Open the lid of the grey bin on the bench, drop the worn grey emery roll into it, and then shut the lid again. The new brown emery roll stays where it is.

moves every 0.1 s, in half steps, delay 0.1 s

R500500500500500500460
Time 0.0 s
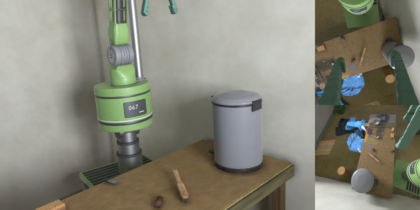C513 R504485663500600500585500552140e449431737

R506510502502500499460
R513528506504500495460
R520548510507500489500
R527560514512502485500
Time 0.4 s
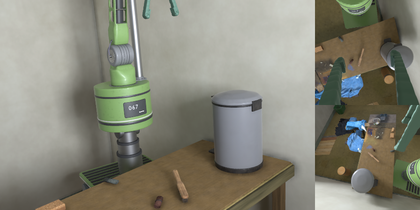C513 R507493664505600504585493552132e448431737

R534572513516502479460
R539586515519502474460
R541588517520502472460
R539584517521502470461
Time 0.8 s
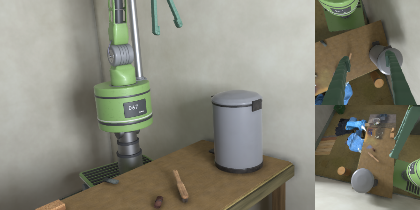C513 R514509667521596517583473548102e448431736

R539582517522502471500
R538580514522502471500
R536576514522502471500
R534574513522502471500
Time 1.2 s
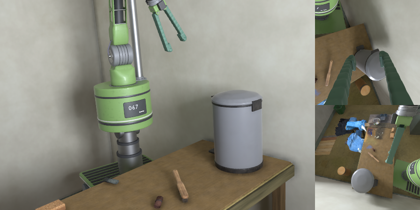C513 R523526671541585533575448541071e450432729

R534572513522502473500
R534572513522502473500
R534572513522502473500
R532572513522502471500
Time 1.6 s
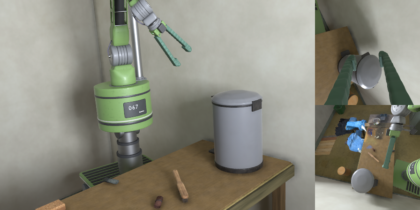C513 R530542674558568546562427529071e454437713

R534572513522502471500
R533572515524502473500
R533574515524500473500
R535576516522500473500
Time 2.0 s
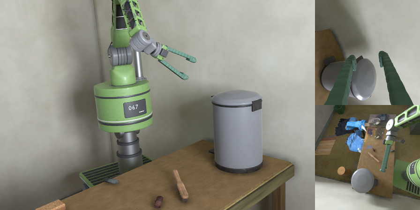C513 R537558677570544556545412514071e460449691

R537578516522502473500
R538582519522502473500
R540584519521502475500
R540584519521502477500
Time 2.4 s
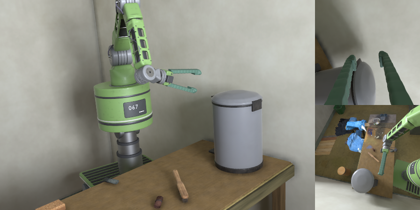C513 R546576681577519561526403497071e469473668

R536576520518502480500
R532566521515502483500
R526550518509502490500
R519536514504502495500
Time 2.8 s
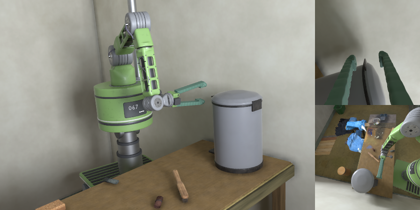C513 R553591685578501562513402486071e478497658

R510520509501502498500
R503510505
hold
R500500500500500500500
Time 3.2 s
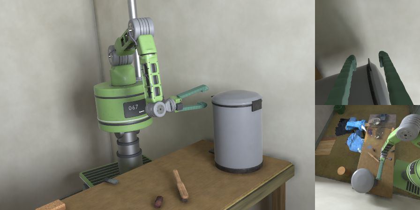C513 R554593686579500562512402485071e480500657

hold
hold
R510502503
R528504505
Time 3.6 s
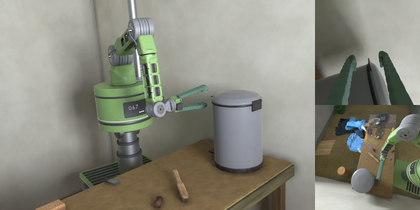C513 R556594686579500562512402485071e480500657

R544508508
R551508512
R549500511
R543490510
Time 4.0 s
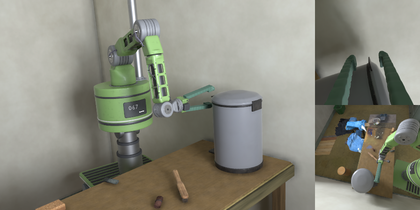C513 R565594688578500562512402485071e488502660

R531478508
R515466504
R506458502502502501500
R502454501503500503500
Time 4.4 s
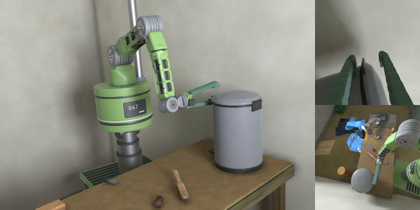C513 R570588689579500562512402485071e490496664

R502448499507500506500
R506440493512500508500
R509430488516500511500
R513422483519502514500
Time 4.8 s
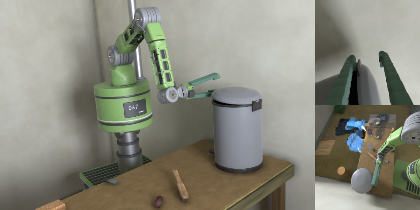C513 R571575688579500562518404477072e487485668

R519414474521502516500
R525410468522502518500
R531408461524504519500
R535410454524504519500
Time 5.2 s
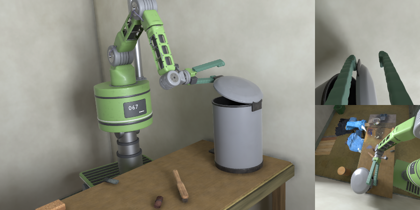C513 R577553680580502560532414459072e484472675

R541414447523504521500
R547420442523506521500
R550428437523506521500
R554434432523508523500
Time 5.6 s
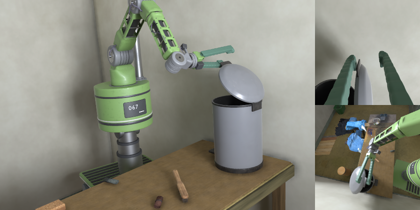C513 R586538669581505559543427447072e483467679

R557442426522508525500
R558450425520508524500
R560460423518510524500
R561470421518510524500
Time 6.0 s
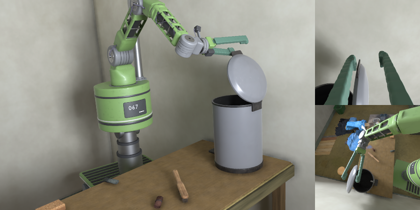C513 R599527653581512557553445436072e485471678

R558478425519508522500
R554488432516508519500
R547494440512508516500
R538498452511506513500
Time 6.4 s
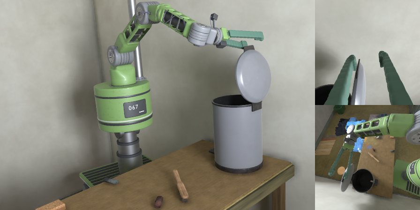C513 R610523638581519556558461429072e491485671

R529502460509506511500
R523504469506506508500
R515502483503504505500
R506500493
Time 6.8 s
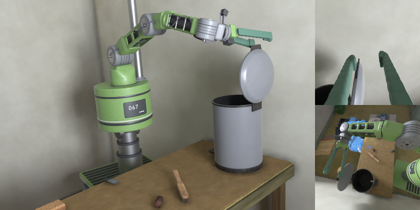C513 R615523632580523555559469426072e495497667

hold
hold
R496502499
R481502493
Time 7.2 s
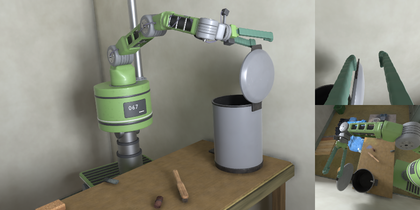C513 R615523632581523554559469425071e495496667

R461502485
R439508481502500501500
R424516481503500503500
R412524482507502506500
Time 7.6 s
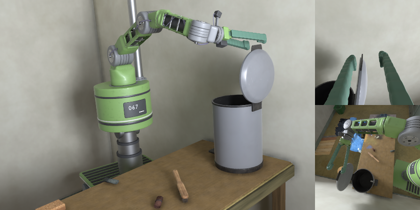C513 R600526627581522554558471424071e488490666

R401532483509502511500
R396540486508502515500
R397544489508502517500
R398548493509502521500
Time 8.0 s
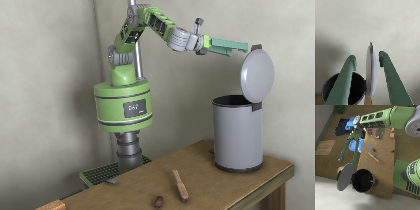C513 R578535625581526553558483420071e477482665

R400550495508502525500
R402554496505504528500
R404556497504506532500
R404558497501506535500
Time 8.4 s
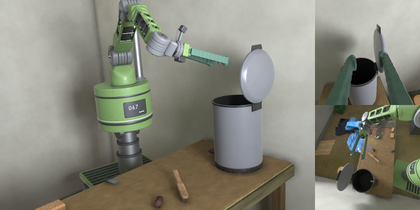C513 R559545624578537551556496417071e467475666

R405558499498506537500
R411558501498508539500
R415556502498510539500
R419554501495510540500
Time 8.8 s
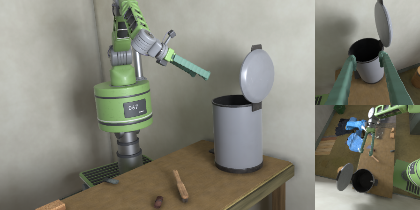C513 R539557624569557545549510413071e461467670

R423552500493510540500
R427550501492512537500
R429550501492514537500
R429550501490514537500
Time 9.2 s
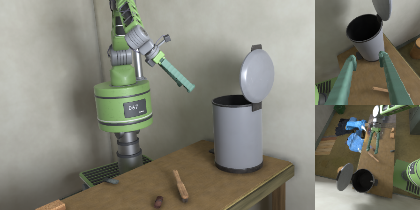C513 R523569624555576536536517408071e458460677

R431550502490514537500
R431552504490514537500
R429552503489516534500
R427554503489518534500
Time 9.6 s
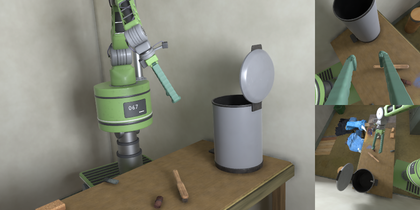C513 R505582625535591522518517403071e457454683

R424556504489518534500
R424560504487520532500
R420562503487522532500
R415566506488522530500
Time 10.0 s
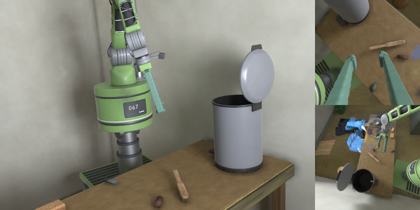C513 R490593626518598512501512401071e456450688

R415570506489522526500
R415572508490524522500
R413572507491524518500
R415572508492522512500
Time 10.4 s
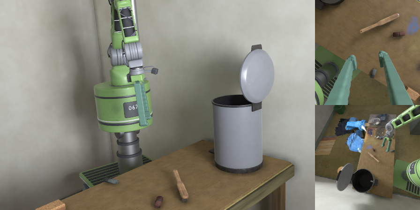C513 R472609627504600503482503402071e455452685

R419574509495522509500
R418576511498522506500
R419576509499520504500
R421578509499520502500
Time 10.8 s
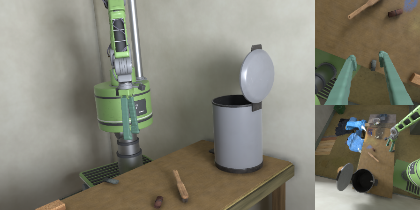C513 R454625629501600501467501406071e448459676

R425580511498520501500
R427582509498518501500
R429584510499516502500
R433584509499516502500
